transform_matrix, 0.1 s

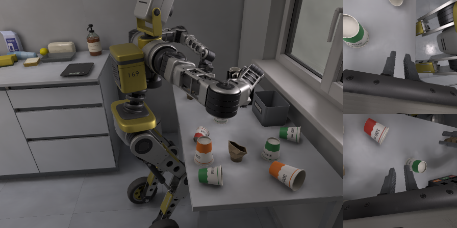R 277 -254 899, -11 50 -86, 11 86 49, 20. L 264 -30 853, -43 -36 -83, -83 51 21, 20. Base. Camera -296 -1024 1431, 33 79 -51, 92 -40 -4
right matrix: -0.987 0.111 -0.113 0.277 0.040 0.864 0.503 -0.254 0.153 0.492 -0.857 0.899; gripper: 0.020
left matrix: -0.349 -0.835 -0.426 0.264 -0.784 0.509 -0.355 -0.030 0.513 0.209 -0.832 0.853; gripper: 0.020
base: 0.000 0.000 0.000

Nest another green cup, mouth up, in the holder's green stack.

right matrix: -0.937 0.268 -0.226 0.244 0.140 0.878 0.458 -0.319 0.321 0.397 -0.860 0.885
left matrix: -0.441 -0.766 -0.467 0.244 -0.671 0.628 -0.395 -0.078 0.596 0.139 -0.791 0.843
